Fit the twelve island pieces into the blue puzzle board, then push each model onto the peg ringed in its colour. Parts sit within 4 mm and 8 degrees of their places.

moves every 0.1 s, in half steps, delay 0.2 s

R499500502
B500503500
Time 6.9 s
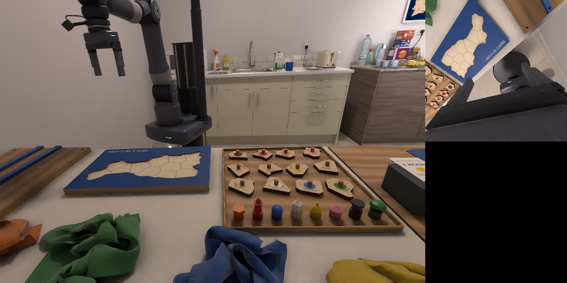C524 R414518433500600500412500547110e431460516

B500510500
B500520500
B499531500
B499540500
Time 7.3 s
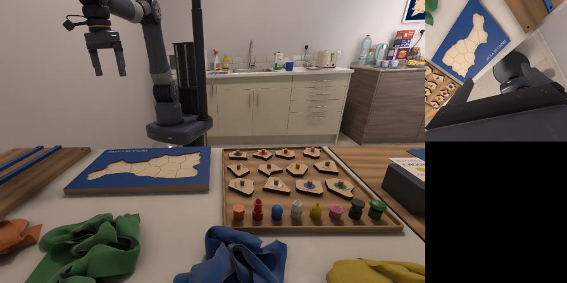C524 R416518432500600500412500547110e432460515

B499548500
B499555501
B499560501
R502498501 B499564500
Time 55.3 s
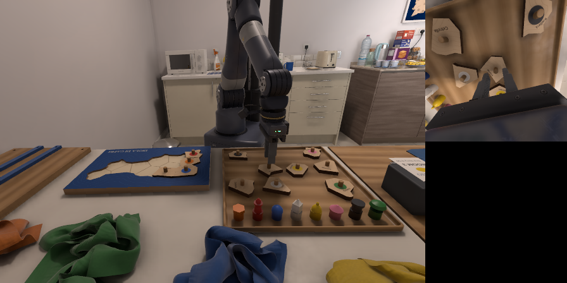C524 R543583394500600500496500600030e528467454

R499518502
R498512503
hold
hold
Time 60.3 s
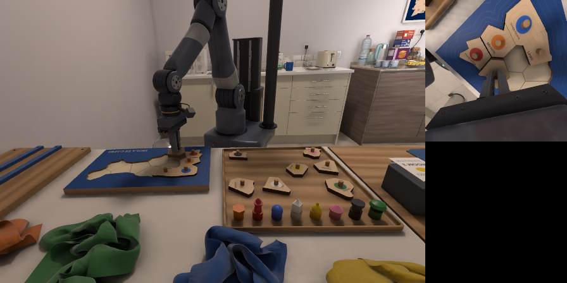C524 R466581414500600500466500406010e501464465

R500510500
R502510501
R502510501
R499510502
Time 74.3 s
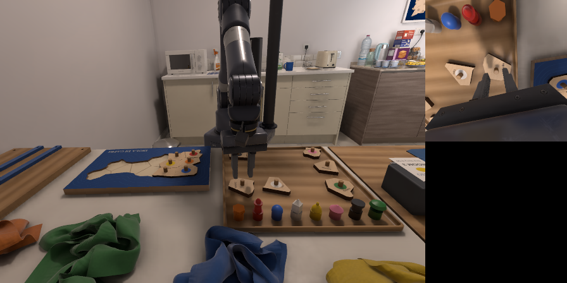C524 R520582372500600500401500488030e519474440

R498508503
R498516503
R498522503
R500524503498500499492
R500518503
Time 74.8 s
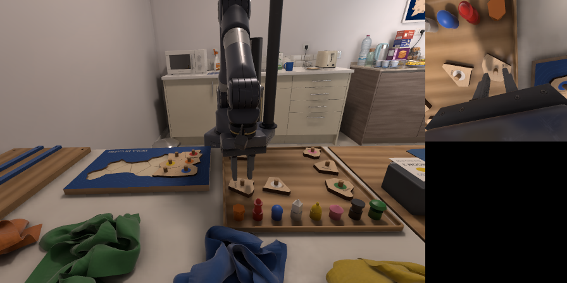C524 R520585372500600500401500488030e519474440

R499510502500500500500
R499504502
hold
hold
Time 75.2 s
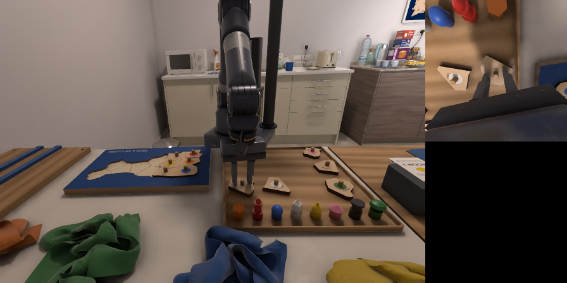C524 R520588372500600500401500488030e519475438

R499498502500500500476
hold
hold
hold
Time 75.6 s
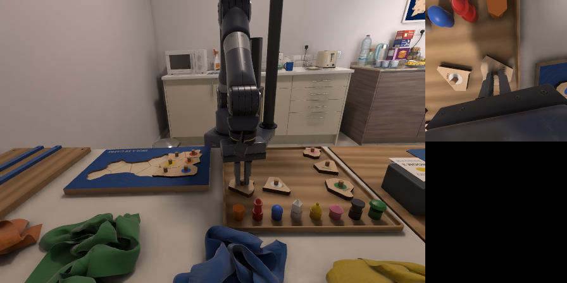C524 R520588372500600500401500488011e519476437

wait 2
R499482502
R495464504500502500500
R476442510500518500500
R451432517500534500500
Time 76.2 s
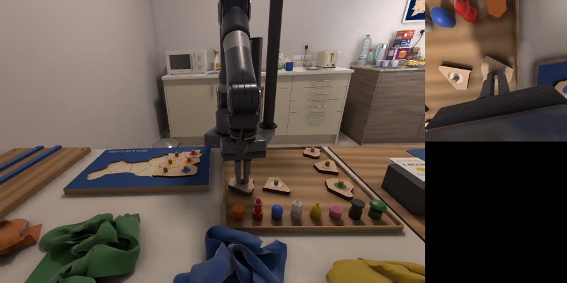C524 R520586372500600500401500488010e519475438

R423448526500550500500
R403474532500562500500
R394490535500568500500
R394496535500566500500
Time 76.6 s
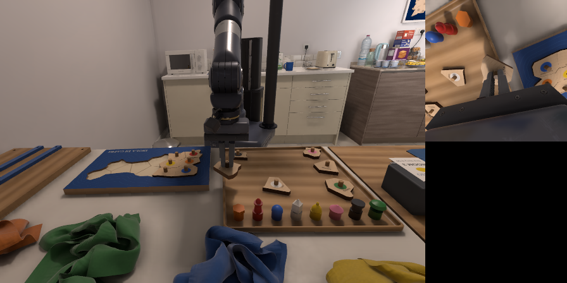C524 R507575376500600500402500518010e515470446

R391500535500566500500
R391500535500568503500
R394500535500568503500
R392498534500566500500
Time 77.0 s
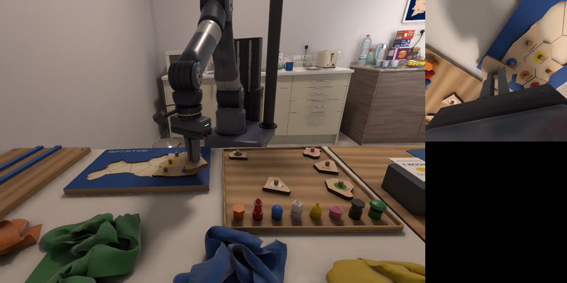C524 R483574383501600500423501564010e506469450

R394500535500564500500
R401504532502560501500
R413514529502548501500
R433524521499532502500
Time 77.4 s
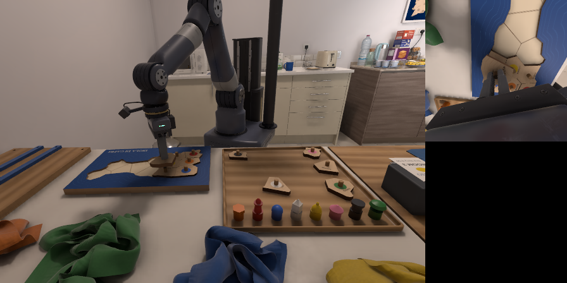C524 R459574390501600500464500593010e497470452

R461526514499516502500
R485522507
R496512502
R500504503500500500500
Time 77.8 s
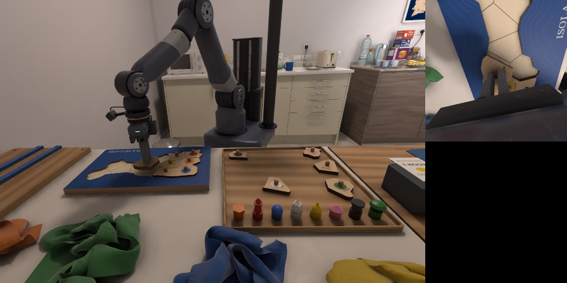C524 R447579394500600500484500599010e489473451

R502500501
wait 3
R502498501
hold
hold
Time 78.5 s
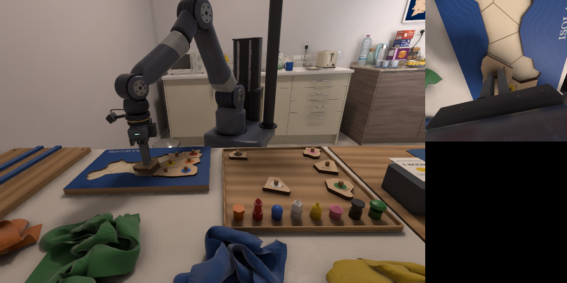C524 R447581394500600500484500599010e488474450

hold
R502502501
R502506501
R502510501
R502510501
R500510503
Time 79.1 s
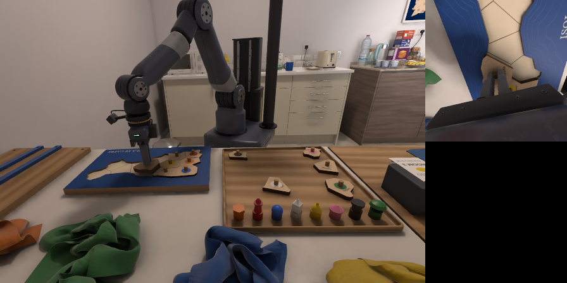C524 R447582394500600500484500599010e488474450

R500510503
R499508502
R500506500
R500504500
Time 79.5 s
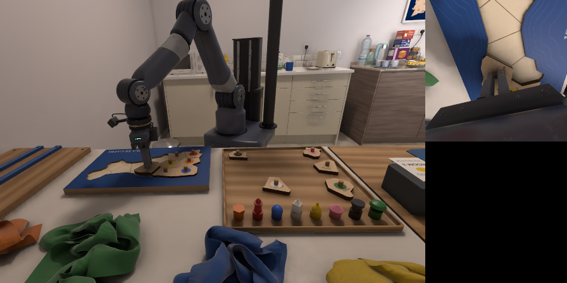C524 R447584394500600500484500599010e487475449

R502504501
R502502501500500500511
hold
hold
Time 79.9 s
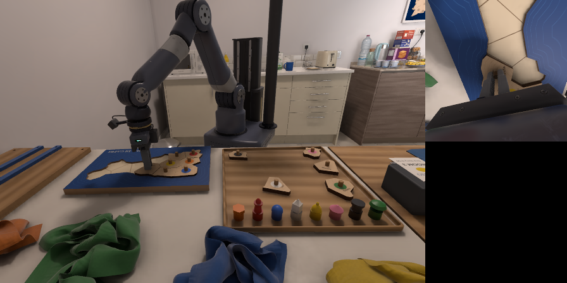C524 R447585394500600500484500599010e487476448

hold
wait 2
R504484501500500500509
R516470499
R546464491
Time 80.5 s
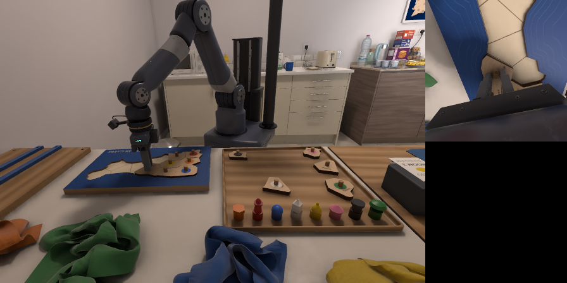C524 R447585394500600500484500599023e487476448

R577468486
R596480483
R604494481500502500500
R607498481
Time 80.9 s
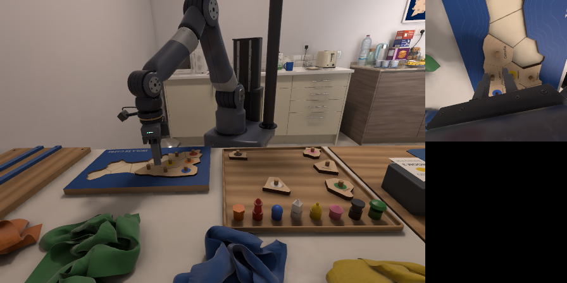C524 R460578391500600500484500599030e493472451

R607498481
R606500480
R606500480
R606498480
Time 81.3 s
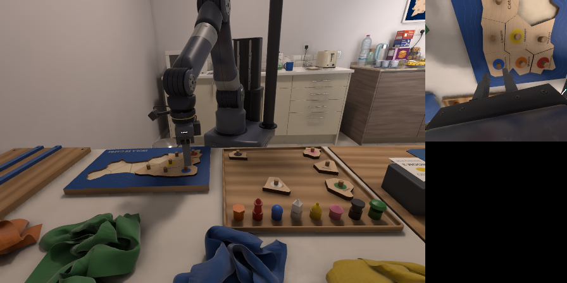C524 R483578387500600500485500599030e504469451

R606498480500502500500
R606500480
R606500480
R604498481
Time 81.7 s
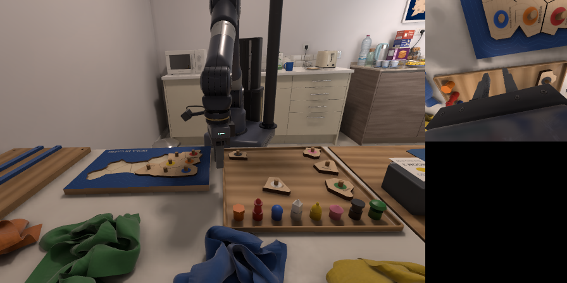C524 R507578382499600500486500599030e513468450

R604498481
R604498481
R606500480500502497500
R604500479
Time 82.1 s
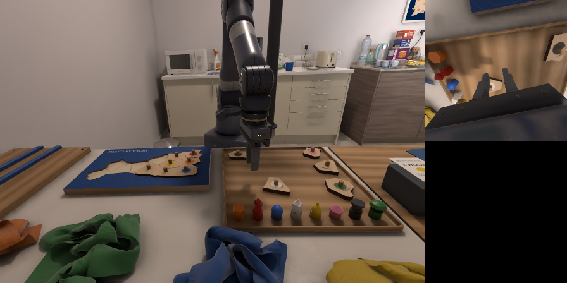C524 R530578378499600500486500599030e522470447

R604500481
R606498480
R606498480
R603498480500502500500
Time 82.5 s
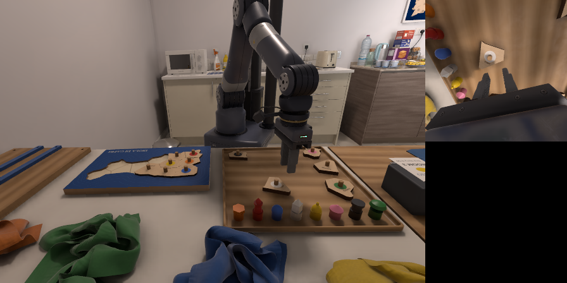C524 R554578374500600500487500599030e532473443

R599500482
R590506484
R574512486
R547516492
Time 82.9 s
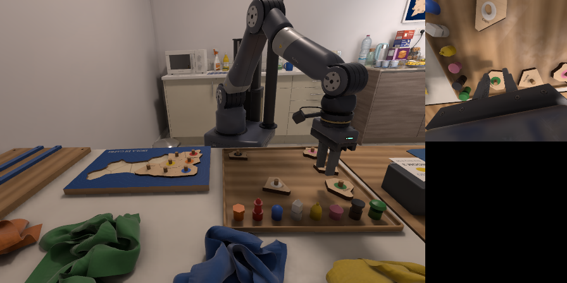C524 R577579370499600500488500599030e543479438

R522516496
R507510500
R500502500
hold
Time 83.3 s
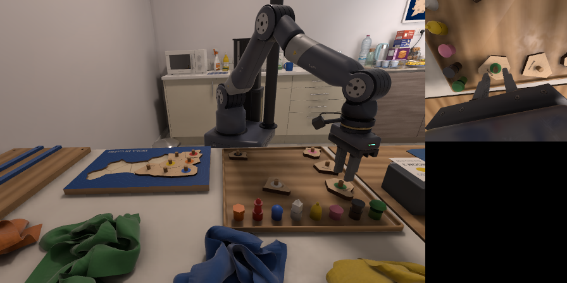C524 R586582368500600500488500599030e549485434

hold
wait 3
R496498502
hold
hold
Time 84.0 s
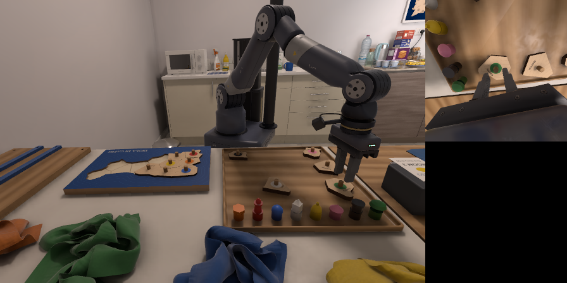C524 R586582368500600500488500599030e549485434

hold
R499508502
R497518500
R496522502
R499522502498500499492
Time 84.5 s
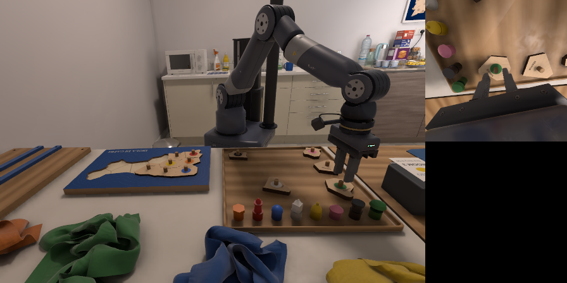C524 R586583368500600500488500599030e549485434

R499518502
R499512502500500500500
hold
hold
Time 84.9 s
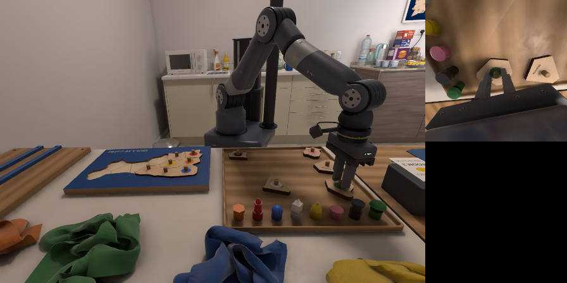C524 R585588368500600500488500599022e550487432

R499498502500500500477
hold
hold
hold
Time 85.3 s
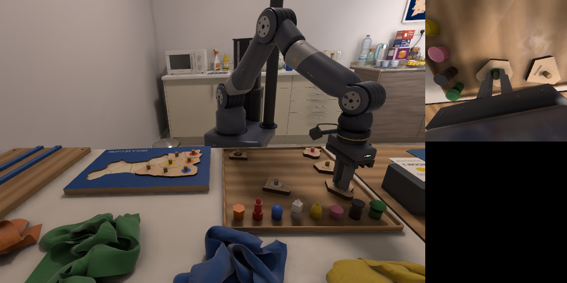C524 R585589368500600500488500599014e550487432

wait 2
R499484502
R495466504500498500500
R480444508500492500500
R457434516500482500500
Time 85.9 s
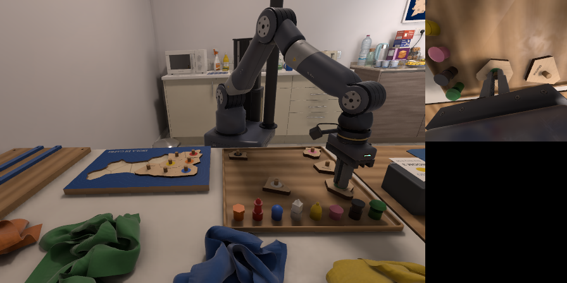C524 R585588368500600500488500599010e550487433

R431448524500466500500
R411470532500450500500
R401488535500442500500
R400496537500440500500
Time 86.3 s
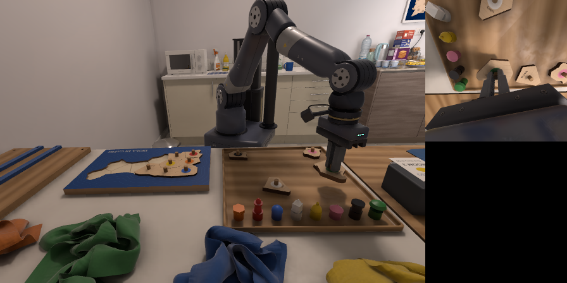C524 R576576371500600500473500596010e543479439

R400498537500438500500
R398498535500436500500
R398498535502436501500
R398498535500436503500
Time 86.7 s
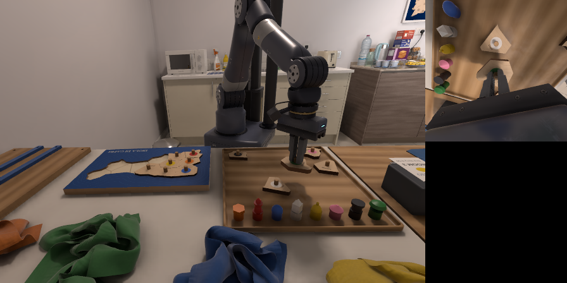C524 R554574378501600500434501575010e532471447

R398498535499436502500
R400500537500438500500
R397500537500438500500
R398498535500436500500
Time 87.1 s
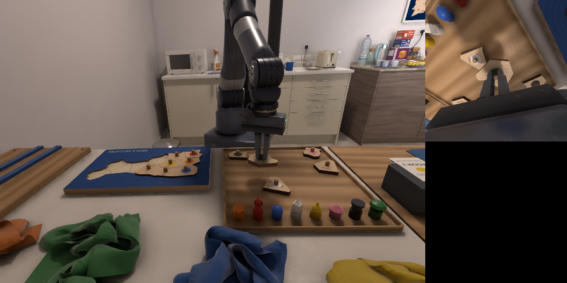C524 R532574385500600500406500535010e523466454

R399498534499436502500
R401498535499438502500
R400498537502436501500
R398500535502436501500
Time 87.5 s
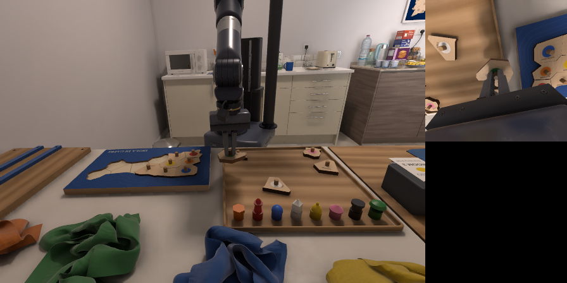C524 R510574392501600500401501489010e516464459

R398500535499436502500
R398498535499436502500
R398498535499436502500
R399500534502438501500
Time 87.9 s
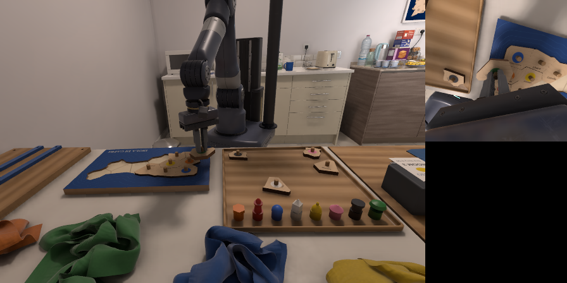C524 R487574400501600500417500444010e509463463

R399502534502442501500
R403506532499448502500
R419514528499464502500
R436524521502480501500
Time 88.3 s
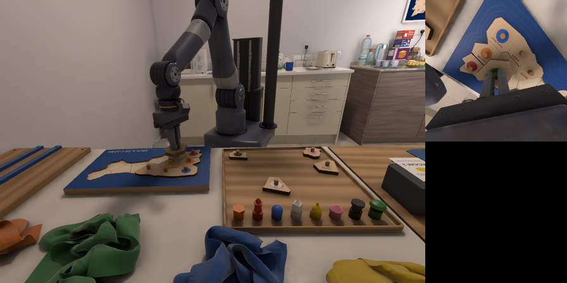C524 R465575407501600500451501413010e501464463

R462526512502492501500
R484522506
R498512503
hold
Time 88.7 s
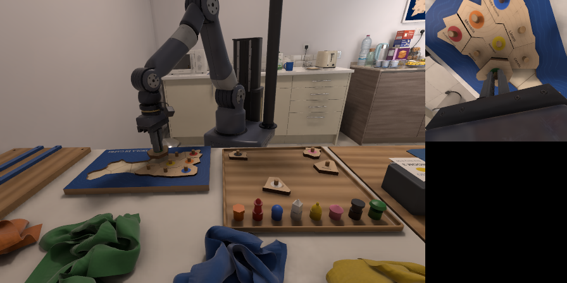C524 R451579412500600500468501405010e493467461

hold
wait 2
R500500500
R501500498
hold
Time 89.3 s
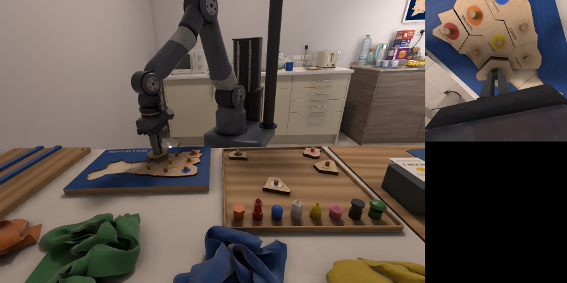C524 R451581412500600500468500405010e493468461

hold
hold
R500502503
R500506503
R502510501498498499500
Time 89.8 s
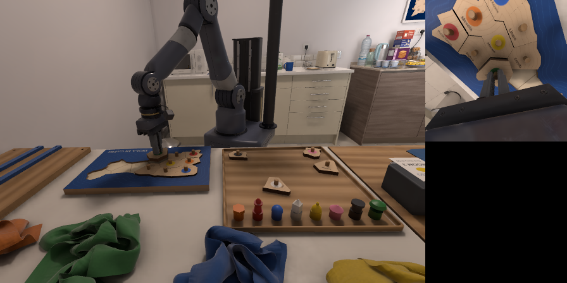C524 R451581411500600500468500405010e493468461

R500510500
R500510500
R500510500
R502510501
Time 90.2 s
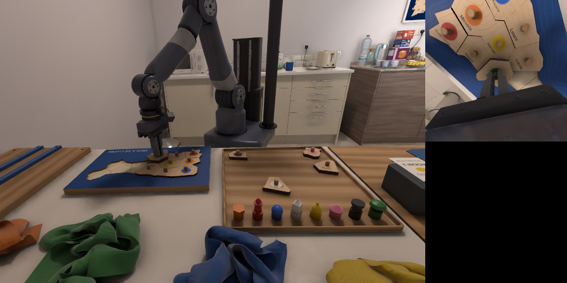C524 R451583411500600500468500405010e492468460

R502506501
R500504500
hold
R499502502500500500511
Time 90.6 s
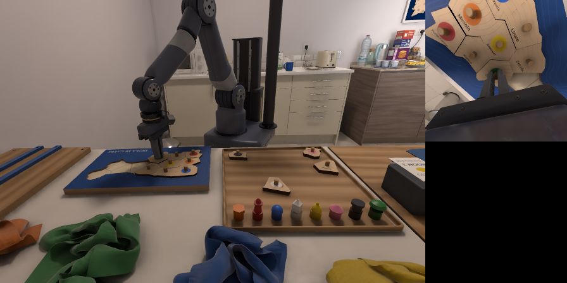C524 R451585411500600500468500405010e491469459

hold
hold
hold
hold
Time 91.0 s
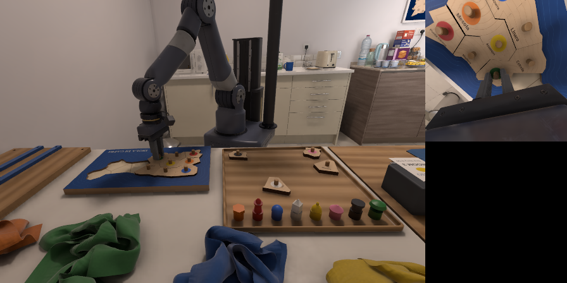C524 R451586411500600500468500405021e491469458

hold
R506484502500500500509
R516470499
R545464495
R576468490
R595480487
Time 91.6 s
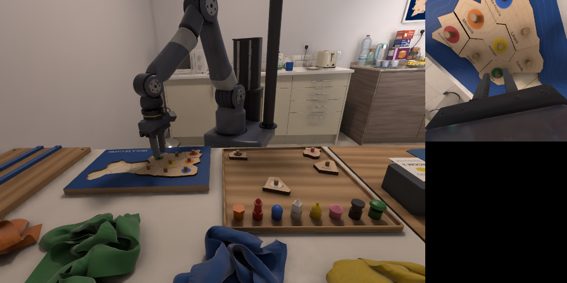C524 R454582411500600500468500405030e493468460

R604492489500500500500
R607498488
R608500486
R607500485
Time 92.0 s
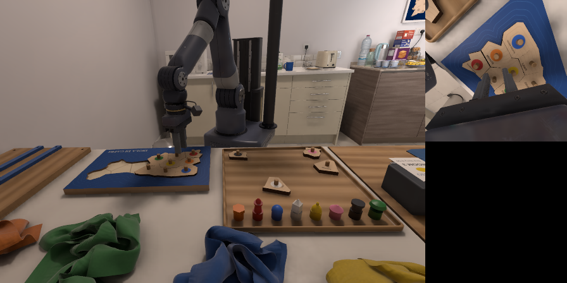C524 R475578409500600500468500405030e503464464

R605500487
R605498487
R605498487
R607500485
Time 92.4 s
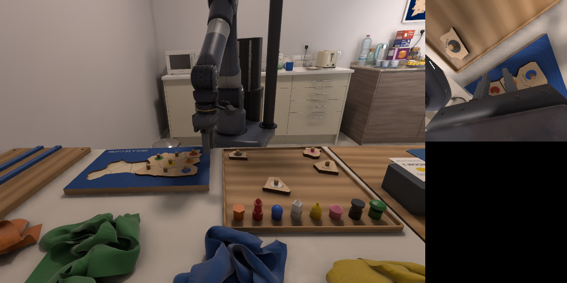C524 R498578406500600500469500405030e512462466

R607500485
R607500485
R609500485
R607500485
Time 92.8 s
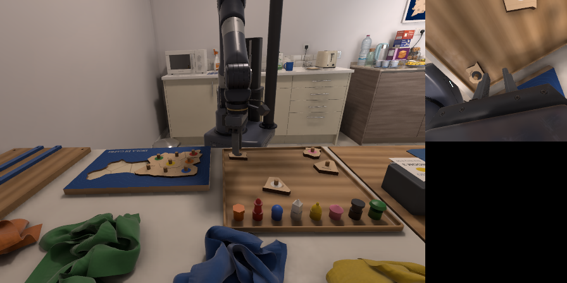C524 R522578403500600500469500405030e519462466

R607500485
R607500485
R607498485500498500500
R607500485
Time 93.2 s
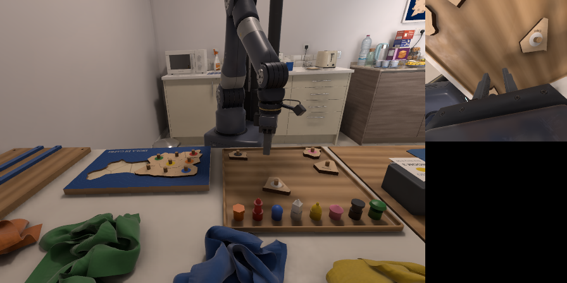C524 R546578400500600500469500405030e526463462

R607500485
R605500484
R602502485
R590508488
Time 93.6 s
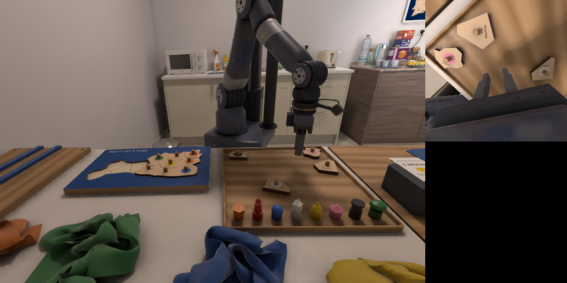C524 R570578397499600500469499405030e536467457

R573512491
R546516494
R521516498
hold
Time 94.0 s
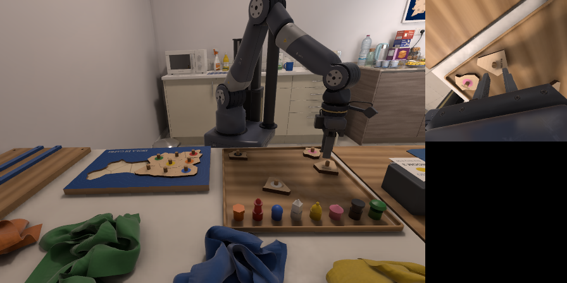C524 R588580395499600500469500405030e547472451

R500502500
hold
hold
R499498502
hold
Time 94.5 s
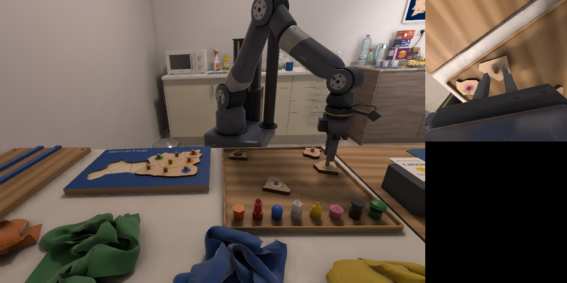C524 R590582395500600500469500405030e549474450

hold
R496498502
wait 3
R500508500
R500518500
R500524500
